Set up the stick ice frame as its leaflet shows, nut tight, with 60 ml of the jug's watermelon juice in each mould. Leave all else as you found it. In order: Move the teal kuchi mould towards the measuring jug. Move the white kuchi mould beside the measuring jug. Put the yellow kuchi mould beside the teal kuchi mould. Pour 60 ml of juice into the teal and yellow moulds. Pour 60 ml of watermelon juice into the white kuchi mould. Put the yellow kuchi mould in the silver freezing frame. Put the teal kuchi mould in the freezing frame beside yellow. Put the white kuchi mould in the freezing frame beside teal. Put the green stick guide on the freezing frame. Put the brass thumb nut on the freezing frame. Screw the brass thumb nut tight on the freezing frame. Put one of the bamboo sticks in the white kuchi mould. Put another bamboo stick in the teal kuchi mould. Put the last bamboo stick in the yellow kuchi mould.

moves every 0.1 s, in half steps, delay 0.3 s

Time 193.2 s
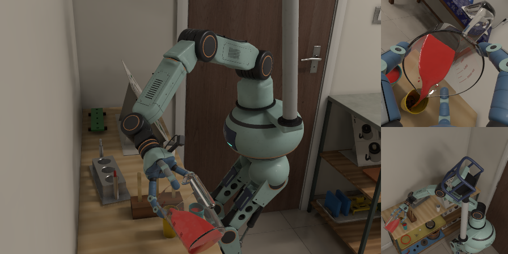C524 R497640454551537423419490442111t500435647i554531647m445531647e508567560

R499498501496500498500
hold
hold
Rm538476494
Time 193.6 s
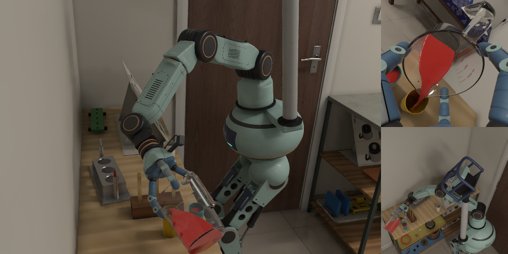C524 R497640454552536422419489442111t500435647i554531647m445531647e508567560

hold
hold
R500498503497500497500
hold
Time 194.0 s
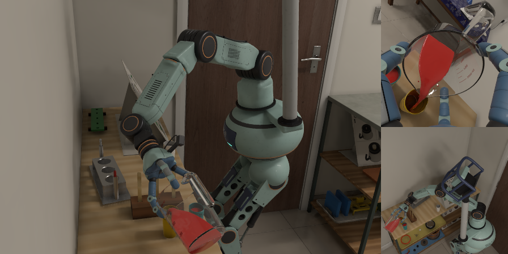C524 R497640454552536422419489442111t500435647i554531647m445531647e508568560

hold
hold
hold
hold
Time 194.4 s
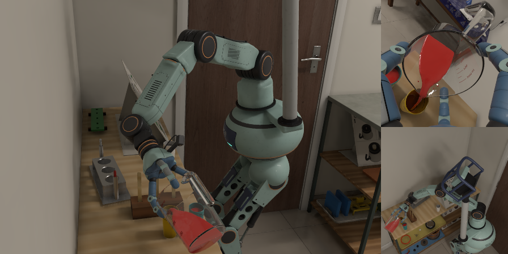C524 R497640454552535422419490442111t500435647i554531647m445531647e507568561

hold
R499498501497500497500
hold
hold
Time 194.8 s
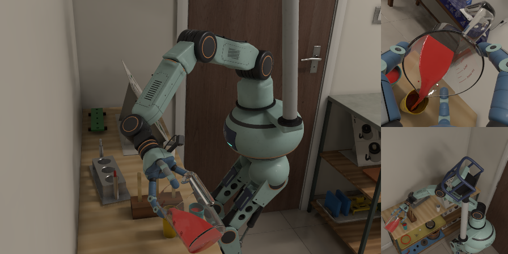C524 R497640454552534422419490442111t500435647i554531647m445531647e507568561

hold
hold
hold
hold
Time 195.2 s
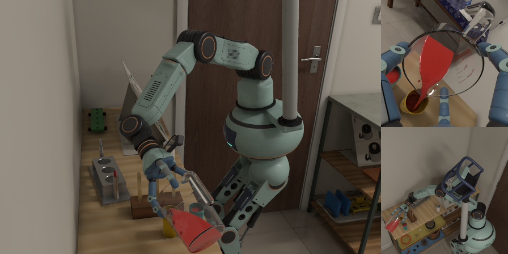C524 R497640455552534422419490442111t500435647i554531647m445531647e507568561

hold
hold
hold
hold
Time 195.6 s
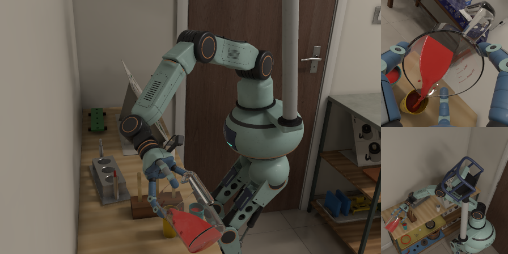C524 R497640455552534422419490442111t500435647i554531647m445531647e507568561

hold
hold
R500500500500500500500
R503500497504500504500i463474493m539477494
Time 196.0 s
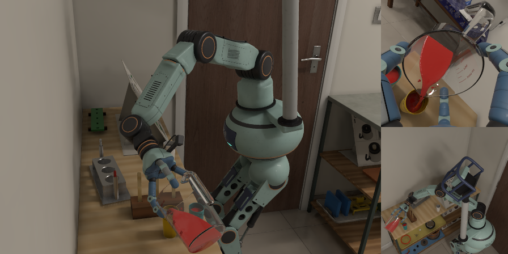C524 R497640455552534422419490442111t500435647i554531647m445531647e507568561

R506500494510500507500
R507498493511500509500
R504498493511500509500
R502496496507500504500
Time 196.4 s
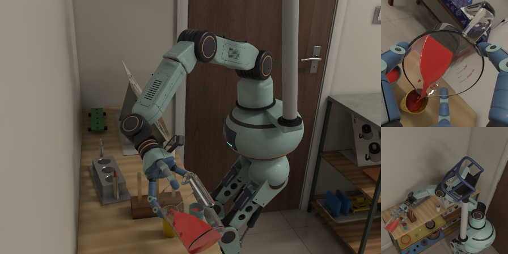C524 R498640454551540424420490441111t500435647i554530647m445531647e508567560

hold
hold
hold
hold
